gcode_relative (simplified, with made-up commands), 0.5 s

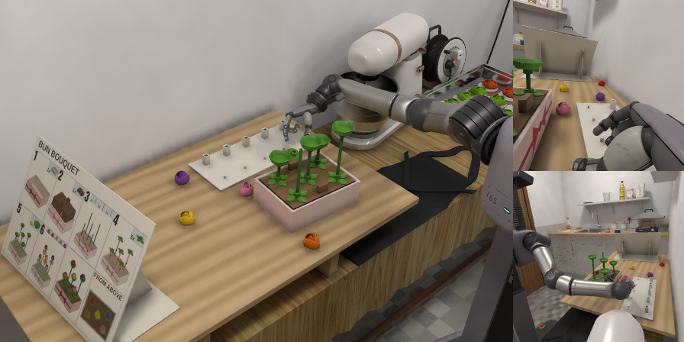R 279 -590 194, 40 58 -71, 91 -36 22, 22, tips 13 15 105, 13 63 105, 5 36 62, -8 34 56. Base. Camera 1021 687 1167, -35 -72 -59, -91 42 2

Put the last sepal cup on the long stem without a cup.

G91 G1 X0.7 Y-0.6 Z-25.0 A-0.1 B0.3 C0.0 S10.0
M100 (thumb) 0.3 9.0 0.0
M100 (index) 0.1 -8.6 0.1
